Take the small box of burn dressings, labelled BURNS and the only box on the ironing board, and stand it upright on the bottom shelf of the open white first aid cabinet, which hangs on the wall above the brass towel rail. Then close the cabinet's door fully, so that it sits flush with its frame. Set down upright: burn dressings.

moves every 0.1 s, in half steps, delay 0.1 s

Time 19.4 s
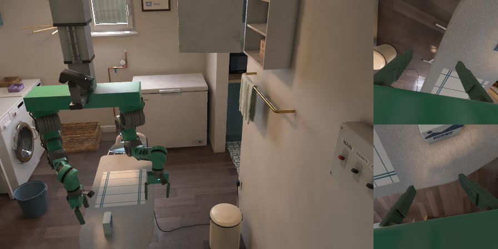C528 R365779540514599504510502401104e311743616 L453779569492599486403489478104e412750654

hold
R503500501499502498500
R508500502494508494500
R515502506490514490500
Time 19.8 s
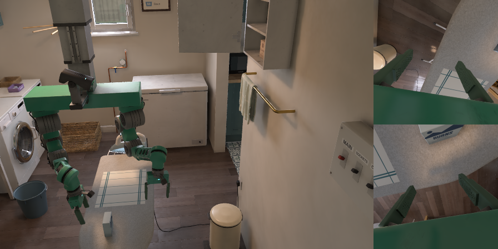C528 R365779540514599503510502401104e311743616 L453779569492599486403489478104e412750654

R519502510487522484500
R522502511484526479500
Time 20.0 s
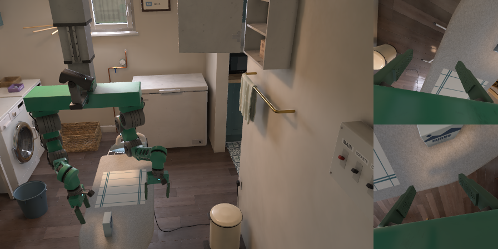C528 R367779540517599500506499400104e310746618 L453779569492599486403489478104e413750654

R524500510481530478500
R525500512480530477500
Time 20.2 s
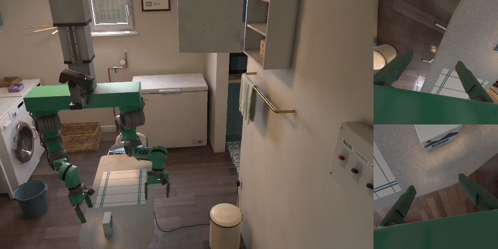C528 R369779541523597493497493400104e308749622 L453779569492599487403489478104e413750654

R526500511480530477500
R525500512480530477500
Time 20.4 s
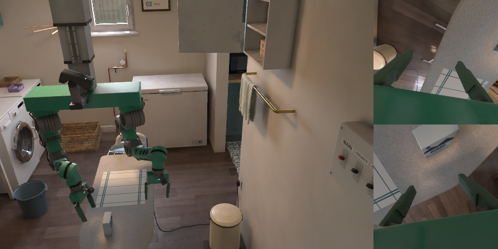C528 R371779542529594484486488402104e306753627 L453779569492599487403489478104e413750654

R525500512480532477500
R525498512480532477500
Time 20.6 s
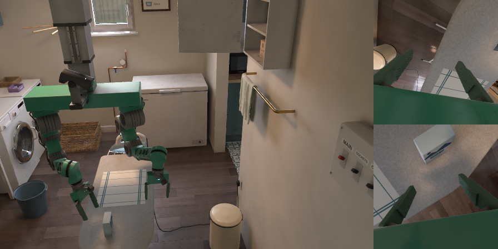C528 R373779543534591475476483405104e302756632 L453779569492599487403489478104e413750654

R524498510482530476500
R521498509480530477500
